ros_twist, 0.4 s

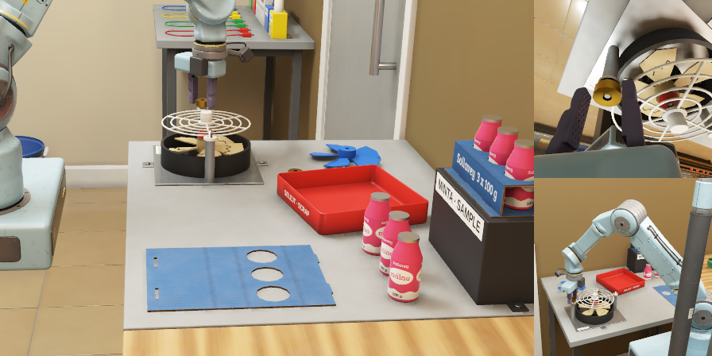R 459 342 105, 0 0 -100, 70 -71 0, 36. Base. Camera 319 -1387 572, 14 93 -34, 99 -14 4

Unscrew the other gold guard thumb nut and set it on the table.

twist: {linear: {x: 0.000, y: 0.008, z: 0.000}, angular: {x: 0.00, y: 0.00, z: 0.51}}
gripper: {position: 0.022}
cmd_vel: {linear: {x: 0.000, y: 0.000}, angular: {z: 0.000}}
